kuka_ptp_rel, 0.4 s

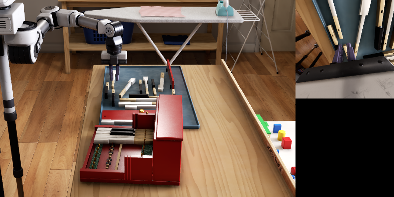R joints -84 98 86 125 81 89 51, 605 142 68, 0 -1 -100, 100 -3 0, 14. Torso joints 602. Base. Camera 654 -1842 843, 5 91 -40, 100 -5 1

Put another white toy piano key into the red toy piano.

PTP_REL {A1 -7.49, A2 -1.64, A3 0.59, A4 -7.63, A5 1.50, A6 1.44, A7 14.89}
SET_torso({t1 -1.5})
